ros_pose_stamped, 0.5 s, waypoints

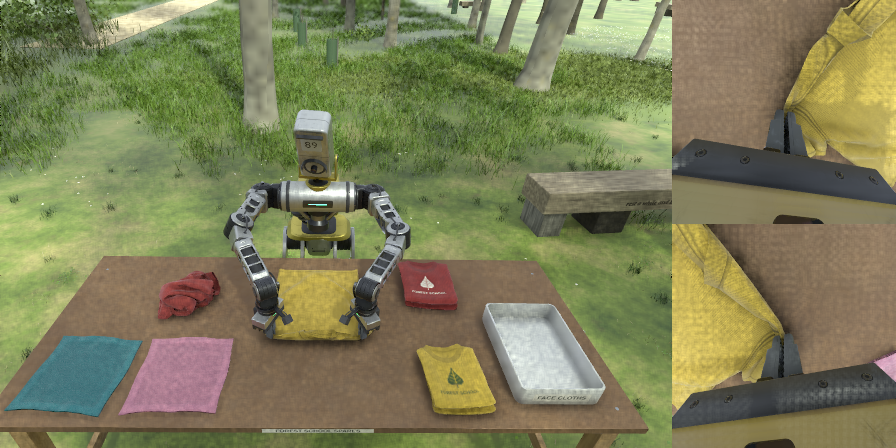R 583 -141 768, -9 1 -100, 90 -43 -8, 3. L 584 157 768, -8 -1 -100, -90 -43 8, 3. Base. Camera 1523 35 1803, -84 2 -54, 1 100 2
right_pose: {position: {x: 0.5835, y: -0.1407, z: 0.7685}, orientation: {x: -0.846, y: -0.532, z: 0.036, w: 0.027}}
right_gripper: {position: 0.0033}
left_pose: {position: {x: 0.5841, y: 0.1567, z: 0.7681}, orientation: {x: 0.844, y: -0.534, z: -0.034, w: 0.026}}
left_gripper: {position: 0.0034}
base: {forward: 0.0000, left: 0.0000, turn_left: 0.000}

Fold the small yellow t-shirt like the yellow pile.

right_pose: {position: {x: 0.5857, y: -0.1409, z: 0.7665}, orientation: {x: -0.848, y: -0.528, z: 0.037, w: 0.023}}
right_gripper: {position: 0.0028}
left_pose: {position: {x: 0.5873, y: 0.1572, z: 0.7662}, orientation: {x: 0.847, y: -0.529, z: -0.037, w: 0.023}}
left_gripper: {position: 0.0028}
base: {forward: -0.0001, left: 0.0000, turn_left: 0.000}
